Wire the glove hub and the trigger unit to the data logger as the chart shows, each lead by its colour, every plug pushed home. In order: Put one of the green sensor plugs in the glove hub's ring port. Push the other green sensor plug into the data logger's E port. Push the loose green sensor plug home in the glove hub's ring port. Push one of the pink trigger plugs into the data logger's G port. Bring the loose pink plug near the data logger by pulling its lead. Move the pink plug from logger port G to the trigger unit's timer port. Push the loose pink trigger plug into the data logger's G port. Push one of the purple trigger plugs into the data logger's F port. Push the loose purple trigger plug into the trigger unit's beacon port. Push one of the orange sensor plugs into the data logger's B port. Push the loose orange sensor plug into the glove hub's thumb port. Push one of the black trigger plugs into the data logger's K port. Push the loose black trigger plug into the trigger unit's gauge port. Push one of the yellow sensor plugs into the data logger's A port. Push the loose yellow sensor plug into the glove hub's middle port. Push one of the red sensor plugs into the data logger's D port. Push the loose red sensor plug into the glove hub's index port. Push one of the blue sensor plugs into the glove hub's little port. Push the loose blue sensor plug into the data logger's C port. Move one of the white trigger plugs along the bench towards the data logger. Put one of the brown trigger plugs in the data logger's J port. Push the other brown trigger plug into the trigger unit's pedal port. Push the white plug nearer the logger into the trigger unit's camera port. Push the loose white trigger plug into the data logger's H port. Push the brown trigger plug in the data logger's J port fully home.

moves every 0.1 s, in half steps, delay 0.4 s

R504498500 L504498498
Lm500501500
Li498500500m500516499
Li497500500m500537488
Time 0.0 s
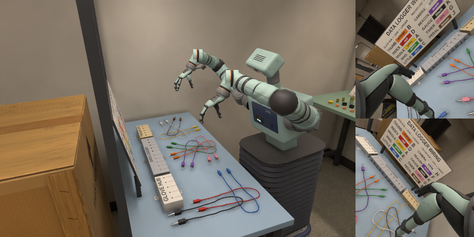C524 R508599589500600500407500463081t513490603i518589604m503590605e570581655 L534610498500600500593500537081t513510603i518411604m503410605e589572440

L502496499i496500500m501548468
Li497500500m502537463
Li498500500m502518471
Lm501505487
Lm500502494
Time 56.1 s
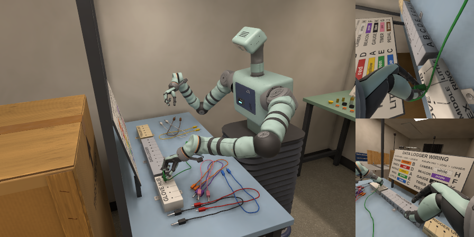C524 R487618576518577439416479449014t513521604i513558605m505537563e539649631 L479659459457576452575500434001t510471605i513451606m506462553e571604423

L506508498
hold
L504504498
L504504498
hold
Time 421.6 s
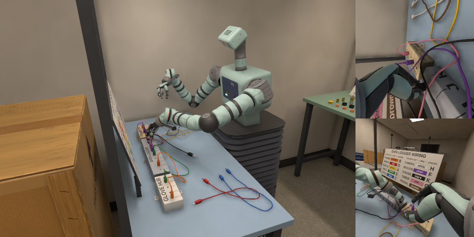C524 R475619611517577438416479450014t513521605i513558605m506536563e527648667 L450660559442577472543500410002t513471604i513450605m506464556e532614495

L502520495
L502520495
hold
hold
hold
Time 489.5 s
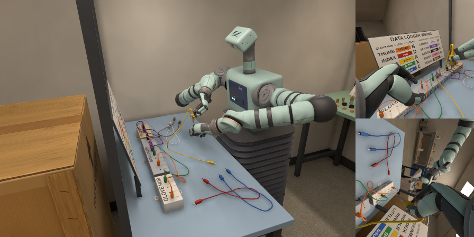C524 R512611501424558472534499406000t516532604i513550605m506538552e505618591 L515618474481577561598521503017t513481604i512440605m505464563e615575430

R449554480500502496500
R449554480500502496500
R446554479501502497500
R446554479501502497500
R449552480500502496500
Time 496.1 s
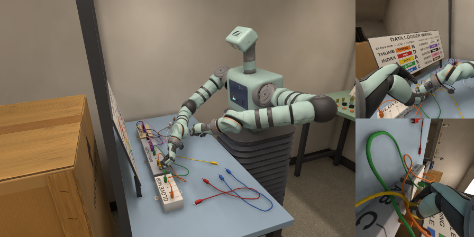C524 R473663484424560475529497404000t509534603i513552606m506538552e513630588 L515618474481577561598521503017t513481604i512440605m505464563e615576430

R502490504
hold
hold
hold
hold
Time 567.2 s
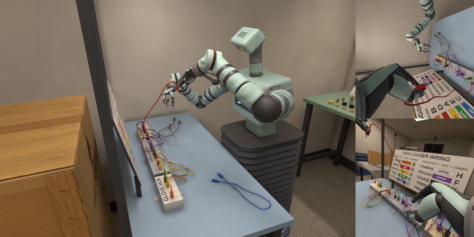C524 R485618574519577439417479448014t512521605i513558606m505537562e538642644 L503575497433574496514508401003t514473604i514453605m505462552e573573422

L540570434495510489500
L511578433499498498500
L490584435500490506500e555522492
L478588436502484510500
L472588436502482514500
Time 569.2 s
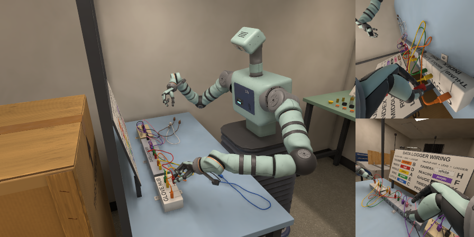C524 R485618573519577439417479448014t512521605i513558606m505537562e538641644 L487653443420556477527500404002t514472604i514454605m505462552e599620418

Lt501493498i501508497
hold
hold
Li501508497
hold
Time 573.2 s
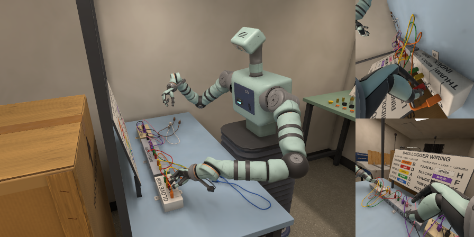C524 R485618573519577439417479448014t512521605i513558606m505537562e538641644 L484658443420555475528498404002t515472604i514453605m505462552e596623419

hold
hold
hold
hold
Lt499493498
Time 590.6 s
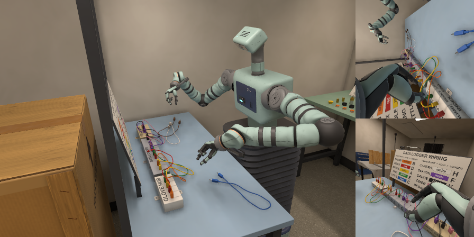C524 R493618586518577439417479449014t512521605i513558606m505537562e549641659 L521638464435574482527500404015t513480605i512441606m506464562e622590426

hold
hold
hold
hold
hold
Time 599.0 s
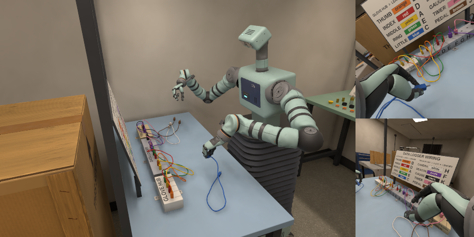C524 R500618596518577439416479449014t512521605i513558606m505537562e553641666 L527649483493598517594500533001t514470604i513452605m506462553e609607436

L487484527462546503500i501508497
L488484529464546506500
L490484528463546511500
L492484527465546514500
L493486525469542515500
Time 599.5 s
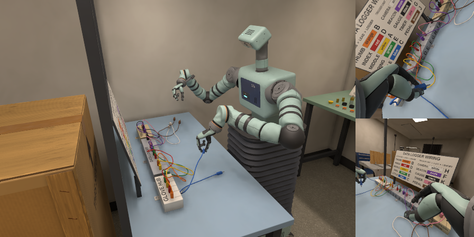C524 R500618597518577439416479449014t512521605i513558606m505537562e554641666 L523645489497598481599500488002t515471605i513451605m506462553e596606440

L496490517477532514500
L498492512487522510500
L500496504493510505500t499491497
hold
hold
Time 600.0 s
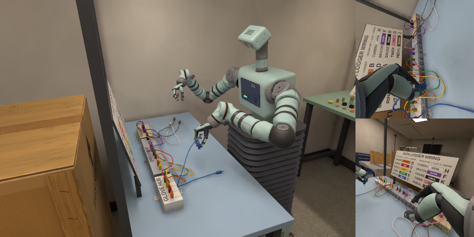C524 R500618597518577439416479449014t512521605i513558606m505537562e554641666 L519641496473586456586500448002t515471605i513451605m506462553e592607442

hold
hold
L503496501 B504503500
B514511501
B526520502
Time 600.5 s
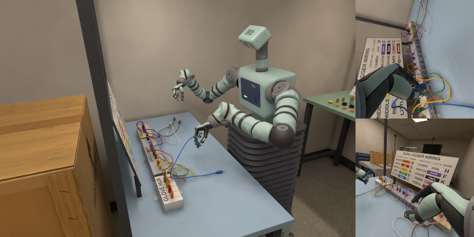C524 R500618597518577439416479449014t512521605i513558606m505537562e554641666 L518641497467583454582500442002t514471604i513451605m506462553e592607442

B534527502
B536529502
B533526502
B524519501
B511509500
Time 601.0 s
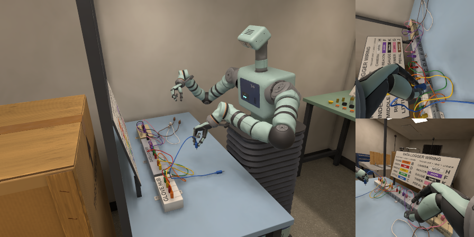C524 R495618589518577439417479449014t512521605i513558606m505537562e545641655 L514640489467582453582500443002t514471604i513451605m506462553e586607431

hold
hold
hold
hold
hold
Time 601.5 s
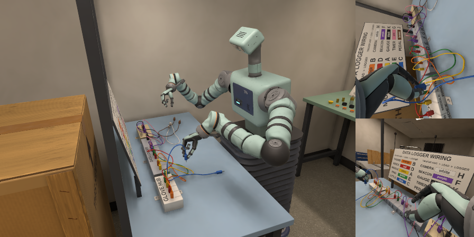C524 R484618573519577439417480448014t512521605i513558606m505537562e538641644 L503641473468583454582500443002t514471604i513451605m506462553e578607420

hold
hold
hold
hold
hold
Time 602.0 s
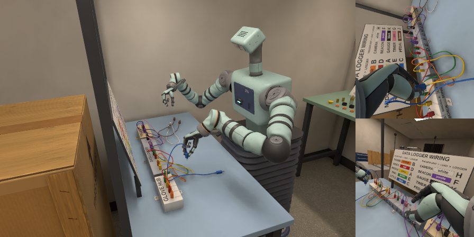C524 R484618574519577439417480448014t512521605i513558606m505537562e538641644 L503641474468583454582500443002t514471604i513451605m506462553e578607420

L485496495498502501500
L466494492497506503500
L445492488493510505500
L429492484492514508500t500490496i502511496
L431500485492514508500t500488495i502513495
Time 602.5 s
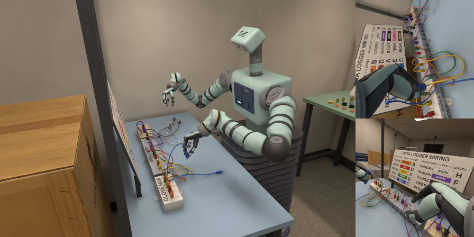C524 R484618574519577439417479448014t512521605i513558606m505537562e538641644 L504641475468582454582500443002t514471604i513451605m506462553e578607421

L447514487494510507500t500486495i502515495
L471530492495506504500t500484494i503517493
L490542497t501482493i504518492
L500546500t501484494i503516493
L500544500501500502500t500490497i502510496
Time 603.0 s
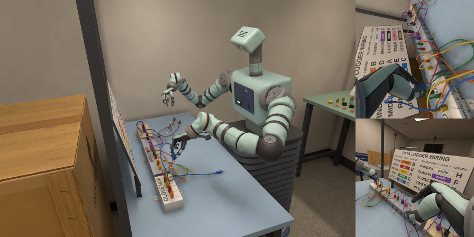C524 R484618574519577439417479448014t512521605i513558606m505537562e538641644 L486641471459578452576500435001t514470604i513451605m506462553e572608424

L495536498t500492498i501508498
L487522495
L482510492
L479500491t500490497i502510497
L482496492
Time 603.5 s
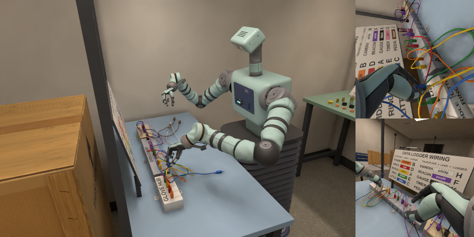C524 R484618574519577439417479448014t512521605i513558606m505537562e538641644 L483653470457577452575500434001t514471604i513451605m506462553e573616426

L489496494
L495496498
L500496500
hold
hold
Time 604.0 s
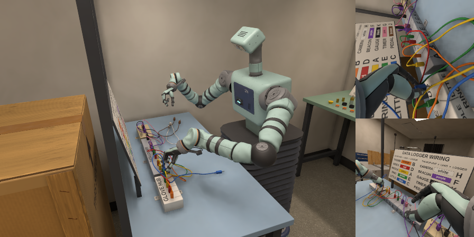C524 R484618574519577439417479448014t512521605i513558606m505537562e538641644 L478655468457577452575500434002t514471604i514451606m506462553e570616428

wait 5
L502498499
hold
hold
hold
L504498498503500501500
L504500498505500502500
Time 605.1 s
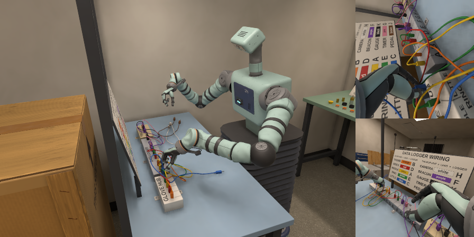C524 R484618574519577439417479448014t512521605i513558606m505537562e538641644 L477655468457577452575500434001t513470604i514451606m506462553e570616428

L504502500506500504500
L504502500506500504500
L502504499
L499504498
L497504499501500502500
L497504499
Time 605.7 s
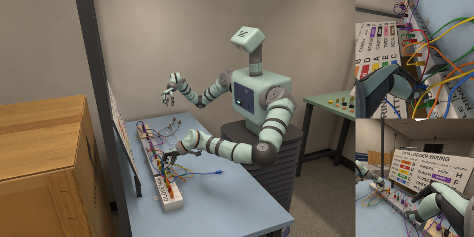C524 R484618574519577439417479448014t512521605i513558606m505537562e538641644 L477656468456577455575504434001t513470604i514451606m506462553e572617427

L500504500
L504506500
hold
Lt501488496i501512495
Lt502486495i502514494
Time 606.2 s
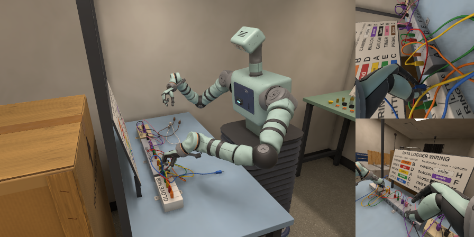C524 R484618574519577439417479448014t512521605i513558606m505537562e538641644 L477658468455577456575506434001t513470604i514451606m506462553e572619428

Lt502484494i503516493
Lt502482494i503518493
Lt503481493i503520492
Lt503480492i502520491
Li504521491
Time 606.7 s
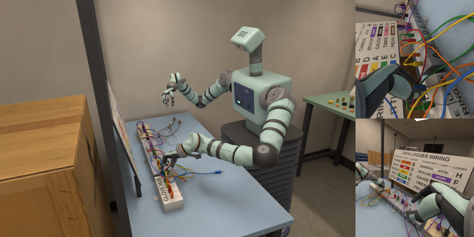C524 R484618574519577439417479448014t512521605i513558606m505537562e538641644 L477659468455577456575506434001t512470604i513451605m506462553e572619428

hold
hold
hold
hold
hold
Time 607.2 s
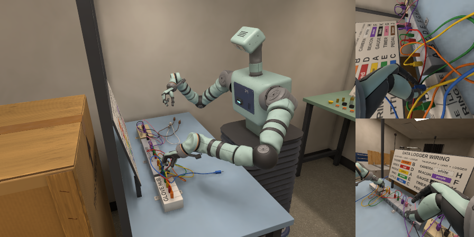C524 R484618574519577439417479448014t512521605i513558606m505537562e538641644 L477659468455577456575506434000t511470604i513451606m506462553e572619428

L503504497t504476489i505524488
L505510496t505471485i506530483
L505514496t506470484
L504518494i507531482
L504520494
L504522494t506471485
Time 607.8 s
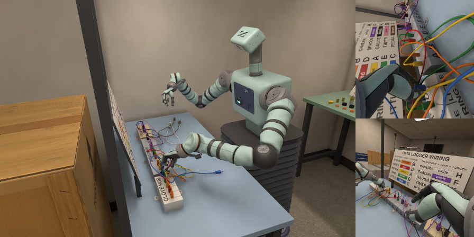C524 R484618574519577439417479448014t512521605i513558606m505537562e538641644 L477659468455577456575506434000t511469604i513451606m506462553e573619428

hold
L501516493
hold
hold
hold
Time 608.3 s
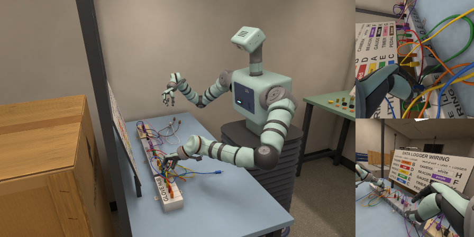C524 R485618575519577439417479448014t512521605i513558606m505537562e538641644 L478661468454577456574507434000t507468603i513451606m506462553e573621428

hold
hold
hold
hold
L502506495
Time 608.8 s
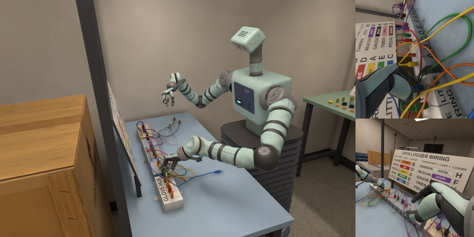C524 R485618575519577439417479448014t512521605i513558606m505537562e538641644 L477662468454577456575506434000t508468603i513451606m506462553e573621428

L502504495
L502498495
L501492497
L502490499
L502490499
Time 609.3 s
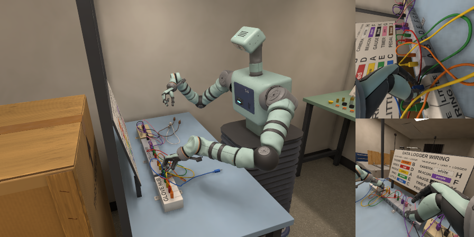C524 R484618575519577439417479448014t512521605i513558606m505537562e538641644 L477662468454577456575506434000t508468603i513451606m506462553e573621428

hold
hold
hold
L504492500
hold
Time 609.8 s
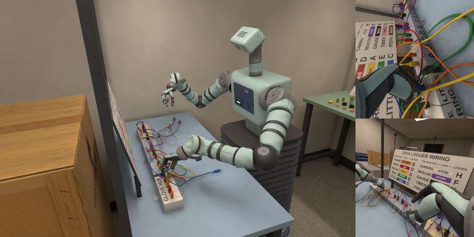C524 R484618574519577439417479448014t512521605i513558606m505537562e538641644 L477661467455578456575506434000t510469604i513451606m506462553e573620428

L503492501
hold
hold
hold
Lt504478490i504523489m500500502
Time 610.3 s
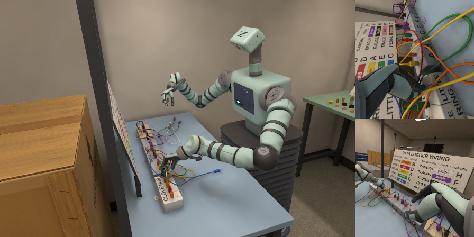C524 R484618574519577439417479448014t512521605i513558606m505537562e538641644 L477661467455578456575506434000t511469604i513451606m506462553e573620428

Lt503496498i501505497m500500504
Lt502509500i499493499m500502507
Lt501510500i498491499m499501507
Lt501510500i499490500
Lt500506501i499492501
Lt500502501m500500502
hold
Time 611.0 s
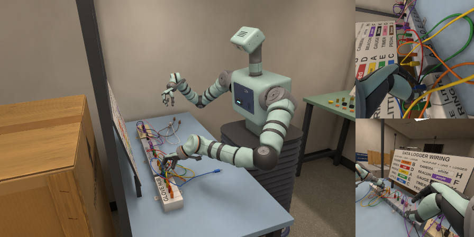C524 R484618574519577439417479448014t512521605i513558606m505537562e538641644 L477660468455577456575506434007t513475604i513447604m506464559e573620428

L502498499t500499500
hold
hold
L502494499i500502500
L505488502
L512478508
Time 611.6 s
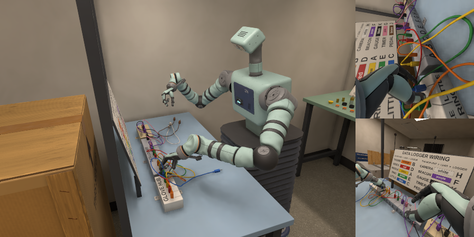C524 R484618574519577439417479448014t512521605i513558606m505537562e538641644 L477661468455577456575506434015t513479605i512440605m505464562e573620428

L517464515i500502500
L524452521502502499500i500501500
L533448523506504493500
L543448521514508486500
L553454517522514476500
L562462513529518466500
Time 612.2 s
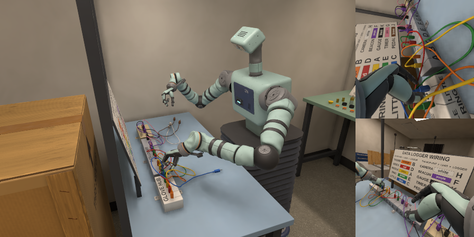C524 R484618574519577439417479448014t512521605i513558606m505537562e538641644 L480655470455578456575506434014t513479605i513442605m505464562e573617426

L565476512534522458500
L565490510539524452500
L560508508538524450500
L556526509536524446500
L554536510534524445500
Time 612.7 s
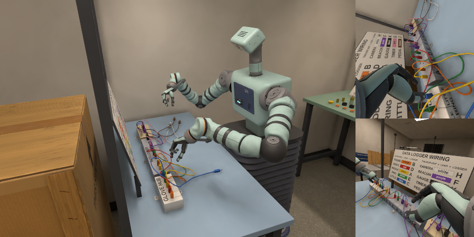C524 R484618574519577439417479448014t512521605i513558606m505537562e538641644 L494644476469592476567504426014t513479605i513442605m505464562e578603419

L552540511532524446500
L557542511527524446500
L560542514524522447500
L557540513520520453500
L552534511514516462500
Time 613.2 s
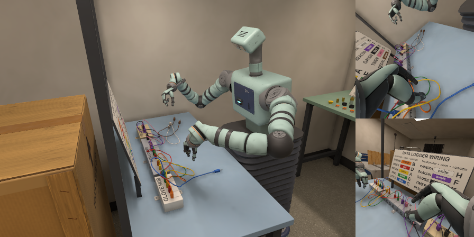C524 R484618574519577439417479448014t512521605i513558606m505537562e538641644 L511650479515598510550501413014t513479605i513442605m505464562e578604420

L539524510508510473500
L525514507506506482500
L514504503503504490500
hold
L502498499
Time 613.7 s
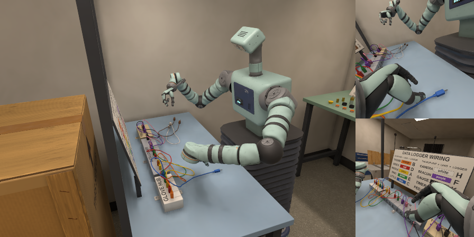C524 R484618574519577439417479448014t512521605i513558606m505537562e538641644 L527661483557579521533501406014t513479605i513442605m505464562e573611424

hold
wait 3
L508504503
L518512506
L530522509500502500500
L538532513500504500500
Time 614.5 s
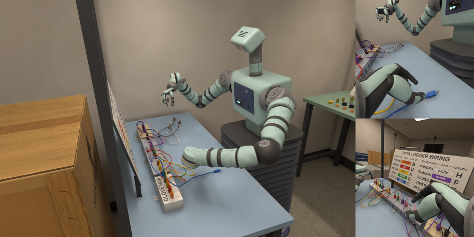C524 R484618574519577439417479448014t512521605i513558606m505537562e538641644 L530662484562575521531500405014t513479605i513442605m505464562e573612425

L534534510
L527532508500502500500
L518526506
L508520503
L503514501
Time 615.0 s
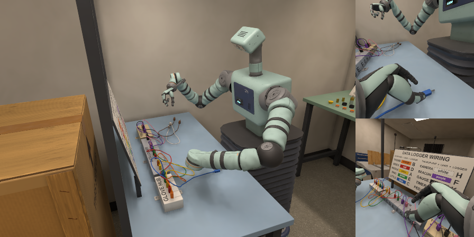C524 R484618574519577439417479448014t512521605i513558606m505537562e538641644 L536668486563575519530500404014t513479605i513442605m505464562e577616424

L502508499
hold
hold
Lt499497500i500503500
Lt499495500i500506500
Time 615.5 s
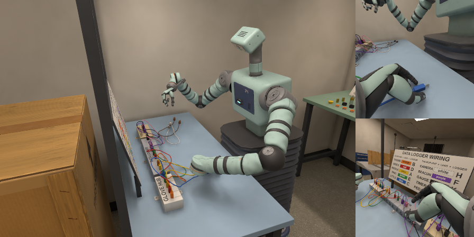C524 R484618574519577439417479448014t512521605i513558606m505537562e538641644 L539675487563575519529500404014t513479605i513442605m505464562e578620425

hold
Lt499495500i500506500
Lt499495500i500506500
Lt499495500i500506500
Lt499494500i501507500
Li501507499
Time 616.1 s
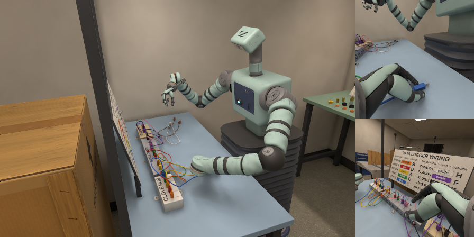C524 R484618574519577439417479448014t512521605i513558606m505537562e538641644 L539675487563575519529500404007t514475605i513447606m505464562e578620425

L502500499t500492497i502510496m500500499
Lt501484494i503516493m500500497
Lt501478490i504521489
Li503520491m500500497
Li503521491m500500497
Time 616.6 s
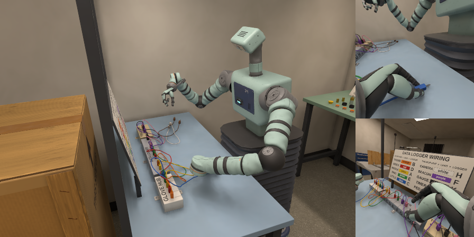C524 R484618574519577439417479448014t512521605i513558606m505537562e538641644 L539675487563575519529500404002t514472606i513451606m505464562e578620425

hold
Lm500500497
hold
hold
L502490499m500500498
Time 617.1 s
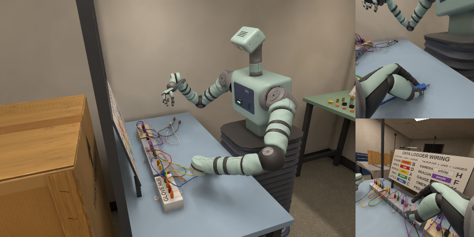C524 R484618574519577439417479448014t512521605i513558606m505537562e538641644 L539675487563575519529500404000t514471604i513452606m505464558e578620425

L502480499
L500464500t501485495i503515494m500500498
L500450500t501490497i502511496m500499498
L498436496499500507500t501489497
L492424490495500515500t501487496i501514495
L484412483492498523500t502484495i502516494
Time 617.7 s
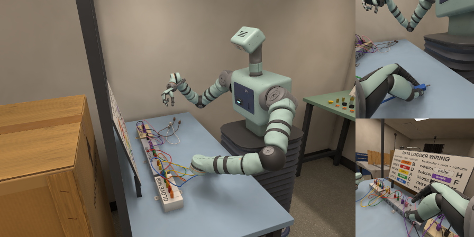C524 R484618574519577439417479448014t512521605i513558606m505537562e538641644 L539672487563575519529500404000t513471604i513452606m505463555e578617424

L478402479489498531500t502482493i503517492e514430477
L475396476488498533500t503480492i504519491
L475396476488496533500t503479491i504521490
L475396476488496535500
L475398476488498535500
